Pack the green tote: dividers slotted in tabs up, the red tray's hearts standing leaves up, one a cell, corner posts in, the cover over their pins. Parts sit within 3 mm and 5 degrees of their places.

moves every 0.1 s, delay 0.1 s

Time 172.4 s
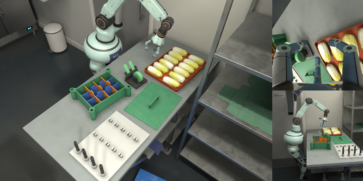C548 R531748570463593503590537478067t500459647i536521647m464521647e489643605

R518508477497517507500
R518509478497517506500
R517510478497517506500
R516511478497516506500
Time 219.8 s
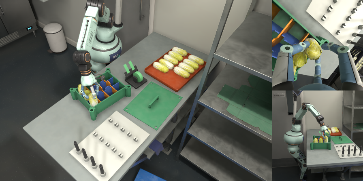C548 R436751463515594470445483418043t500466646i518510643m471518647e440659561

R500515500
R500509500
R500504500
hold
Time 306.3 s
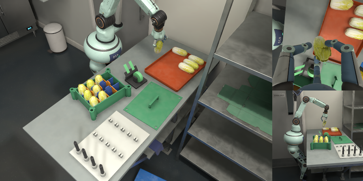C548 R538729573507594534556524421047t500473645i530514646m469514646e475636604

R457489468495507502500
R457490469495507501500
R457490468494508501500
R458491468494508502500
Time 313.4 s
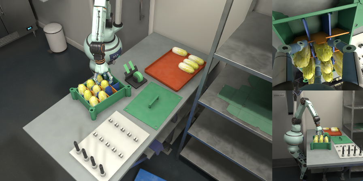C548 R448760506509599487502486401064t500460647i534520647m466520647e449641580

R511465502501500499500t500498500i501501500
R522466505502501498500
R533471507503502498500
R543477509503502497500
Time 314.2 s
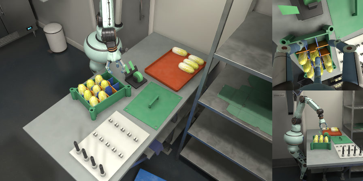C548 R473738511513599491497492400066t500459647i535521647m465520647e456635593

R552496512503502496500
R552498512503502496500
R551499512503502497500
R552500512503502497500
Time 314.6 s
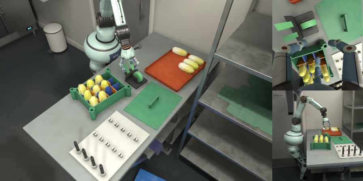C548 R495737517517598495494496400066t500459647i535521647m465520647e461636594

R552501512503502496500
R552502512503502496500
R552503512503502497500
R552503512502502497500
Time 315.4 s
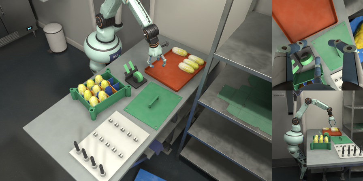C548 R538739527524597501488504401066t500459647i535521647m465520647e477643590

R550508513503502497500
R550510513503502497500
R550511513502503496500
R549512513502503496500
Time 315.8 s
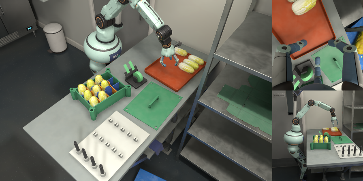C548 R563742534528596505485510402066t500459647i535521647m465520647e488651588

R548514513503502497500
R548516513503502497500
R547518513502502496500
R546521515502502496500
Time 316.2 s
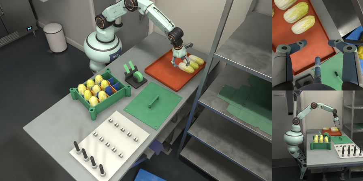C548 R582747539532595508482514403066t500459647i535521647m465520647e500662586

R542526514503502496500
R538531514503502497500
R529533513502502497500
R518531510501502497500
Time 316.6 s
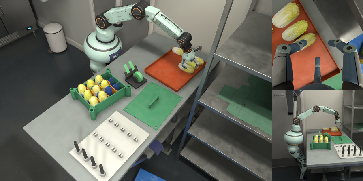C548 R603759546536593511479519404066t500459647i535521647m465520647e511677585

R509523507501501498500
R503514504
R501506501
hold
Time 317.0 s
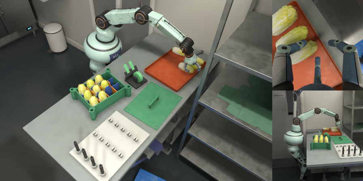C548 R608769549538592512478521405066t500459647i535521647m465520647e514683586

hold
hold
hold
R499504501
R499508502
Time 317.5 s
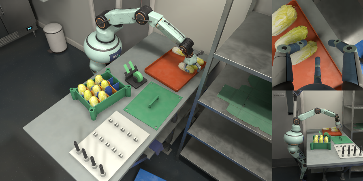C548 R608770549539591512478521405066t500459647i535521647m465520647e514683585

R500513503
R500517503
R500517504
R501514504t500506500i495497500m505497500
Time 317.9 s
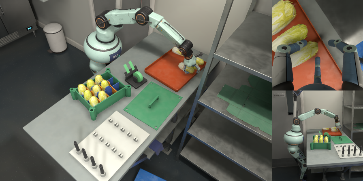C548 R608775550539591512478521405066t500459647i535521647m465520647e515685585

R501509504t500512500i490494500m511494500
R501505503t500512500i490494500
R501502502t500500499i499499499m501499499
R501502502t500499499i501500499m501497498
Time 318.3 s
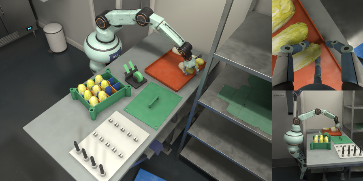C548 R608779552539591512478521405052t500466647i528516647m471519648e516686586

Ri502501499m501496498
R501501501t500507499i496498500m505493499
hold
hold
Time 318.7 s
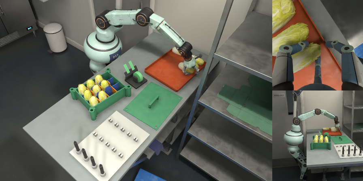C548 R609779552539591512478521405052t500464647i528517646m471518646e516687586

hold
Rm505493498
R499498501499500502500
R497495501498500504500
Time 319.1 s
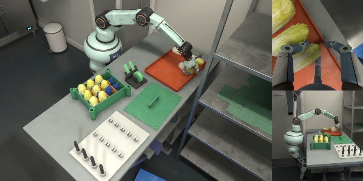C548 R609779552539592511478521405050t500466647i527515646m471518647e516686586

R496490502496500505500
R494486503495500507500
R493482507494500510500
R492481510493499513500
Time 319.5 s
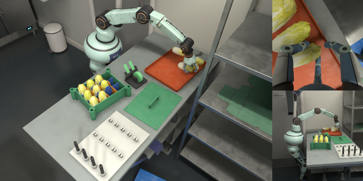C548 R606775553530595506477513404049t500466647i525515646m471518647e516684588

R491480513493499514500
R490479517493499514500
R488480519496499512500
R486483518499500510500
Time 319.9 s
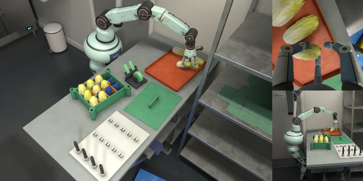C548 R602767559511599496477499403049t500466647i525515646m471518647e518680595

R483486518502500507500
R482489518503500505500
R485492515503500504500
R489495510503500503500
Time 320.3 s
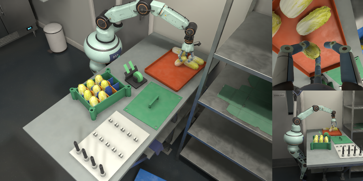C548 R594761567502600498477499403049t500466647i525515646m471518647e516673599

R495498505
hold
hold
R500500500
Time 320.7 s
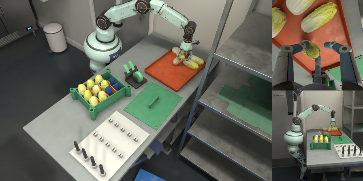C548 R592760569500600500477500403049t500466647i525515646m471518647e515671600

Rt500507499i497498499m506491498
R499499501499500500500t500510497i493496497m510488496
R498499502498500498500t500511497i493495497m511488496
R496498504496500496500
R494496505495500495500
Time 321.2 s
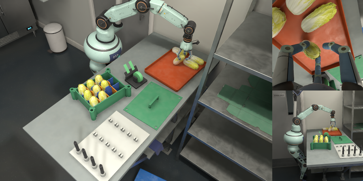C548 R592760569501600499477499403044t500466647i519511644m472518647e514669601

R493491505495500495500
R493485504496500495500
R492474500497501496500
R490464496497502498500
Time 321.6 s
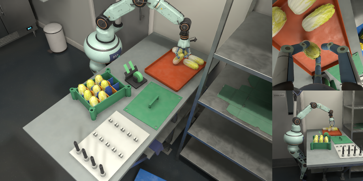C548 R589757571509599492477494403042t500467647i517510643m472518647e509660604

R484459490497504499500m509487495
R477461486497504499500
R472464482497504499500
R468468479497504499500
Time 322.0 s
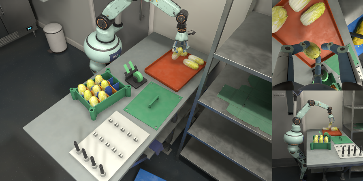C548 R583740567512598486473490404042t500466647i517510643m472518647e499650606

R465472477497504499500
R462474475497504498500
R460477474497505498500
R459479473497505499500
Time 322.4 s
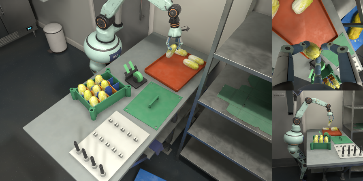C548 R570729559513597482467487406042t500466647i517510643m472518646e486640607

R459481473497504499500
R460484473497504499500
R459485473496505499500m508486496
R458486473496505499500
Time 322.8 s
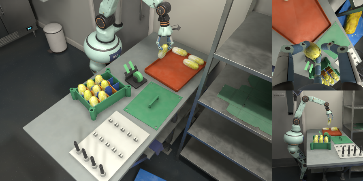C548 R550720545515596476460484410042t500466647i517510643m472518646e473634609

R458487472497504499500
R458488472497504499500
R458490472497504499500
R457491472496505499500
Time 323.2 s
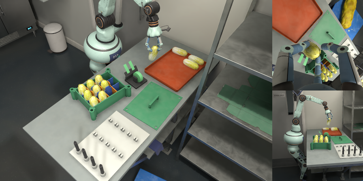C548 R532714533516594471454481413042t500466647i517510643m471518647e464630612

R457492472496505499500
R457492471496504499500
R456493471497504498500
R456495471497505498500
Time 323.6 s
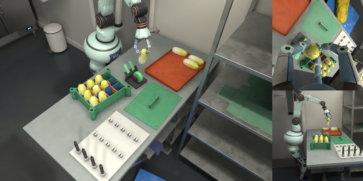C548 R514710521516592465448477418042t500466647i517510643m471517647e459629613

R456497471497505499500
R457498471496504499500
R457499471496504499500
R457501472496505499500
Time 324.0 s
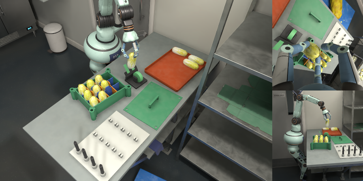C548 R495709508517590460442476422042t500466647i517510643m471517647e456628612

R458503473497505499500
R458505472497504499500
R459510473497504499500
R461515474496505498500
